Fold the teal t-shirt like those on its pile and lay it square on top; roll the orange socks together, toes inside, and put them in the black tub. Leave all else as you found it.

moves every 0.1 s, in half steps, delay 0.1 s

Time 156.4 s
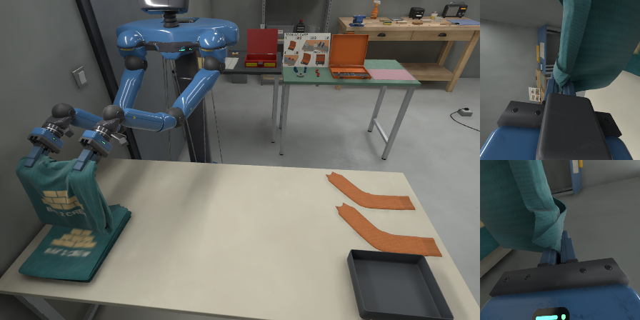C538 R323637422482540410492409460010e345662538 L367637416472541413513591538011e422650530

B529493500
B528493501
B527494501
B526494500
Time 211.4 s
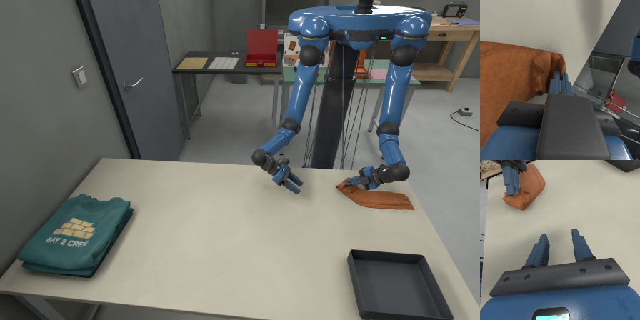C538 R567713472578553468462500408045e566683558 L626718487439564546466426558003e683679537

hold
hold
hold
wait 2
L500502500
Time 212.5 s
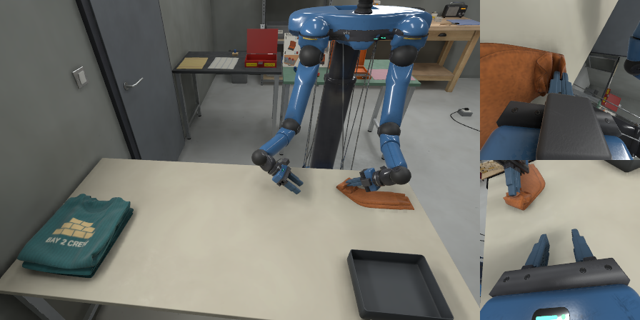C538 R567713472578553468462500408045e566683558 L626718486438562548468424556003e683678536

L500498500500500500508
hold
hold
L500500500
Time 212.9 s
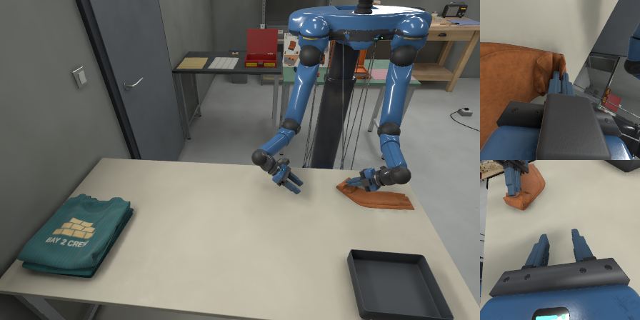C538 R567713472578553468462500408045e566683558 L626718486438562548467424556012e683678536

hold
L500500500500500502511
L498498502
L498496504500500500517
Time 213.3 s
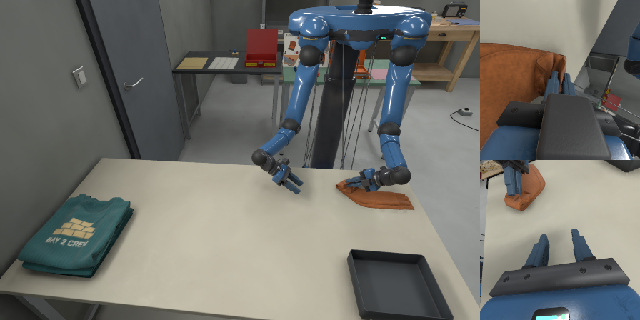C538 R567713472578553468462500408045e566683558 L626718486437561548468423556011e683678536

L498494504
L498494504
L500492502
L504492500
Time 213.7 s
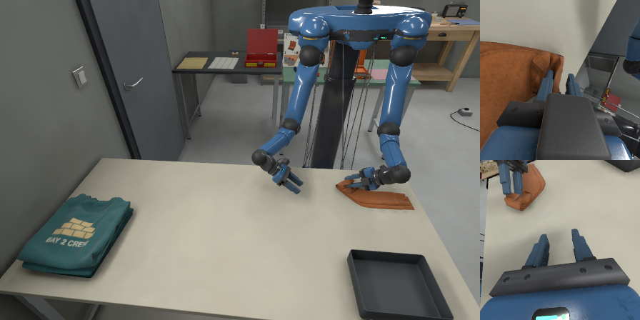C538 R567713472578553468462500408045e566683558 L625717487437561548468424556028e683679536

L510488496498500498500
L514484491494498496505
L514482491492498496500
L514482491490498495511
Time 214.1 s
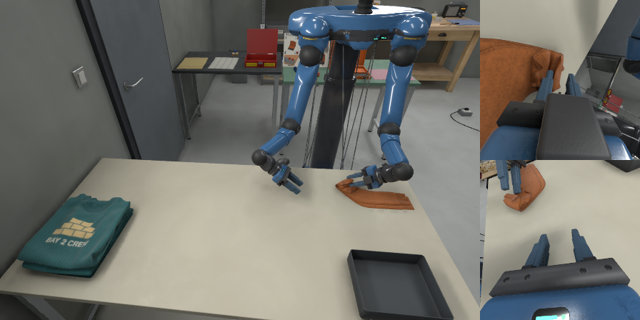C538 R567713472578553468462500408045e566683558 L628714486438564545466426558028e683679537

L509484490486498493500
L504486490484500491514
L500488490479500485500
L498490490475500483509
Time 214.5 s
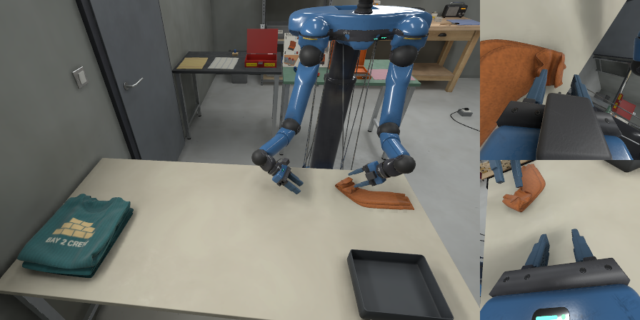C538 R567713472578553468462500408045e566683558 L629711484442573537461435566049e684680538

L498490490471502481500
L498490492471502481509
L498494494471500481500
L498500496471500481507
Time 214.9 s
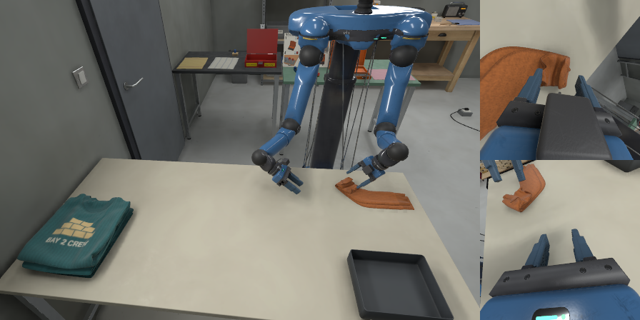C538 R567713472578553468462500408045e566683558 L629709482453586520454457578067e681681541

L496502500473502479500
L496502502475502479506
L496504502475500481500
L494506502477500483505
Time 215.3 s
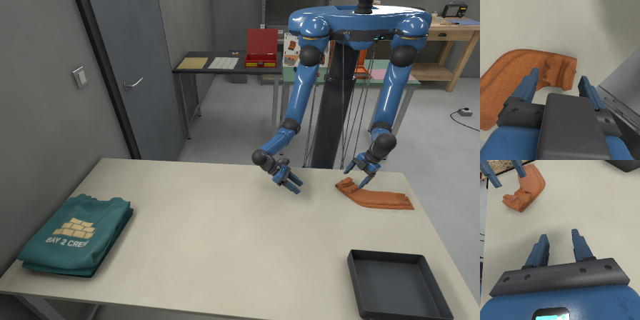C538 R567713472578553468462500408045e566683558 L628710481467594502450481584080e679683547

L494510504479500483500
L494510506481500485504
L496510506483500487500
L496508504488500491500
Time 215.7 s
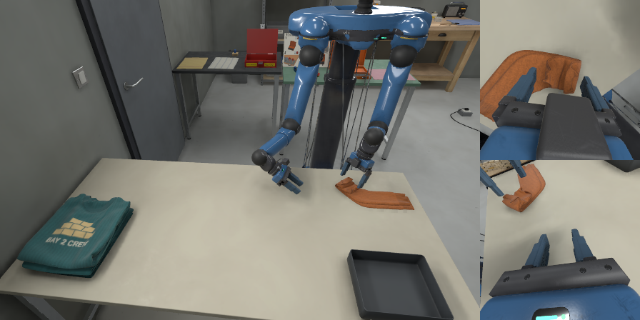C538 R567713472578553468462500408045e566683558 L627712482479597487449501586089e678685553

L498504504494500494500
L500502502498500498500
L500500500
hold
hold
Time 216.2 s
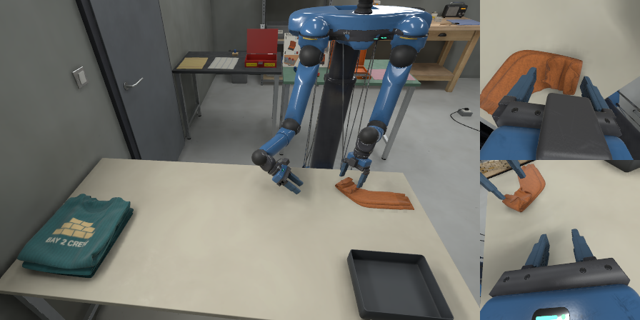C538 R567713472578553468462500408045e566683558 L626713483482597482449506586089e678686555

hold
L500506502
L498516502
L496522502
L496524504498502500504
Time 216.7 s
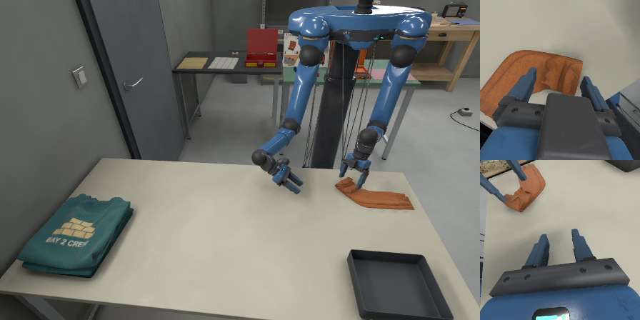C538 R567713472578553468462500408045e566683558 L626715483482597482449506586089e678686556

L496526504
L498526504500500500500
L498522502
L498518502
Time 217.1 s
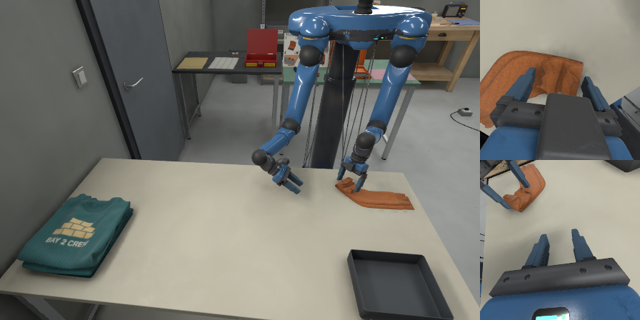C538 R567713472578553468462500408045e566683558 L626721484482597482449507586093e679687558

L498510502
hold
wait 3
L498500502500500500487
L496500506500500500474
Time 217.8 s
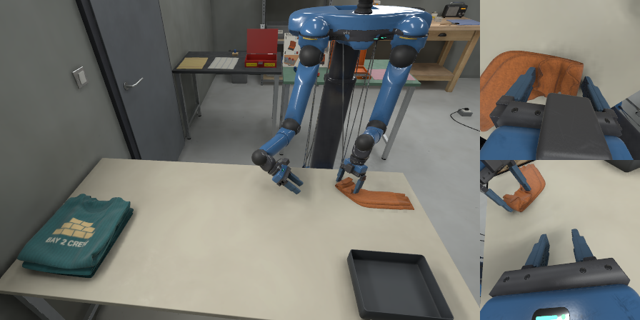C538 R567713472578553468462500408045e566683558 L625722484482597482449507586093e679687558

L496500508
L496500508500500500460
L496500508
L496500508500500500460
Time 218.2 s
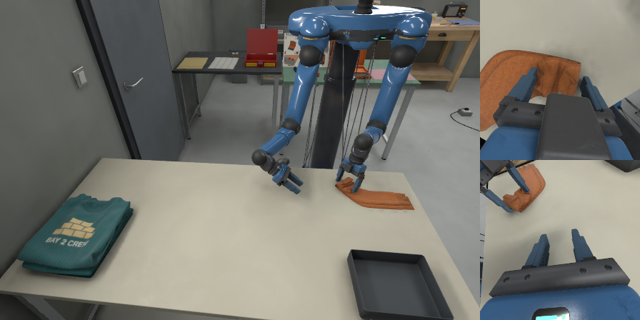C538 R567713472578553468462500408045e566683558 L624723486482597482449507586081e679687559

L494500508
L494500508500500500475
L496500506
L496500506500500500486
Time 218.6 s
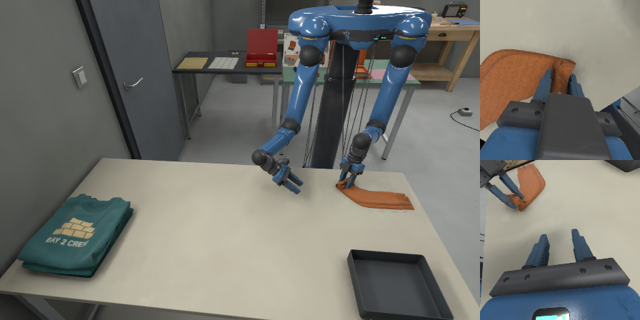C538 R567713472578553468462500408045e566683558 L623723487482597482449507586027e679688560

L496500506
L498500506
hold
hold
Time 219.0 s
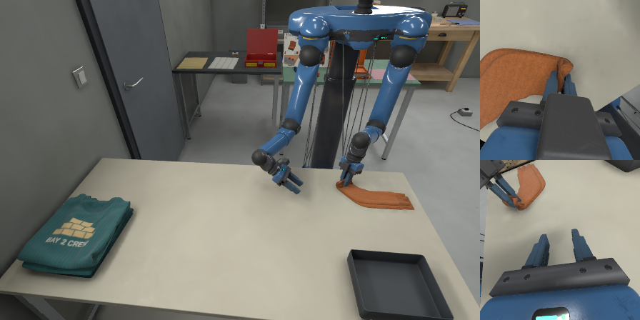C538 R567713472578553468462500408045e566683558 L623723488482597482449507586014e679688561

L500500500500500500493
L500500500500500500493
L500498500500500500495
L500498500500500500495
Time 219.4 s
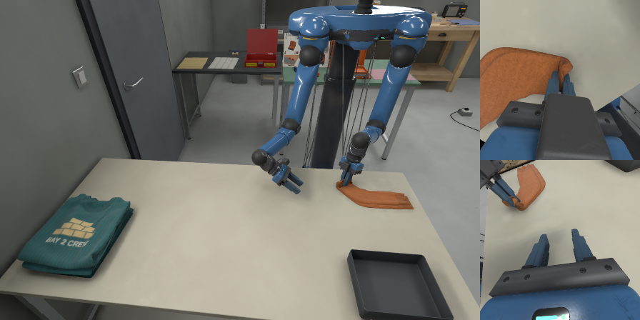C538 R567713472578553468462500408045e566683558 L623723489482597482449507586010e679688561

hold
hold
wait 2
L500498500506500504500
L500496500512500507500
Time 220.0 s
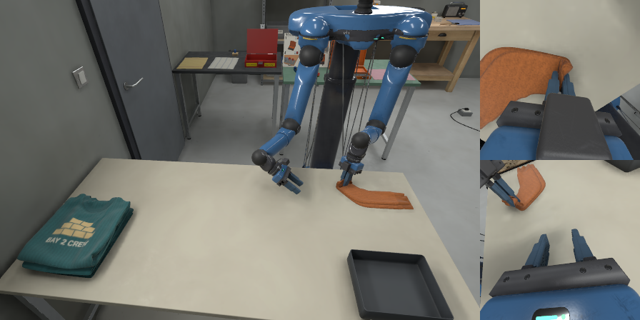C538 R567713472578553468462500408045e566683558 L623723489482597482449506586009e679688561

L500494498516502509500
L502492496521502511500
L502490498523500513500
L502490498525500515500
